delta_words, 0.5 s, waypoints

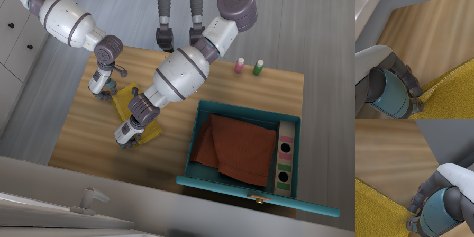R -338 1078 558, 16 98 8, -85 18 -49, 4, tips 22 46 153, 31 71 153, 6 70 155. L -219 1078 353, 16 98 8, 85 -18 49, 6, tips 23 -46 153, 31 -72 154, 6 -72 154. Camera 1873, -4 93 37, 100 4 0

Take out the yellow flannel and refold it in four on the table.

R right 2 tipnear 2 tipleft 4 open 13t499492500i499508502m500509500 L right 1 tipnear 2 tipleft 4 open 9t499507500i499495500m500495500
